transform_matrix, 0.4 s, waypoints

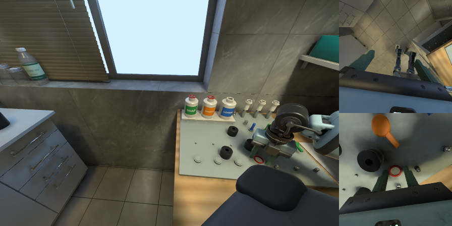R 245 -504 24, 0 0 -100, -93 -38 0, 43. L 362 236 351, 0 0 -100, 0 -100 0, 110. Base. Head -33 36. Camera 209 -47 456, 68 -44 -59, -54 -84 0
right matrix: 0.377 -0.926 -0.005 0.245 -0.926 -0.377 0.002 -0.504 -0.004 0.004 -1.000 0.024; gripper: 0.043
left matrix: 1.000 0.001 0.001 0.362 0.001 -1.000 -0.001 0.236 0.001 0.001 -1.000 0.351; gripper: 0.110
base: 0.000 0.000 0.000
head: -0.574 0.637

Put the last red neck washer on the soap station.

right matrix: 0.377 -0.926 -0.005 0.245 -0.926 -0.377 0.002 -0.504 -0.004 0.004 -1.000 0.025; gripper: 0.036
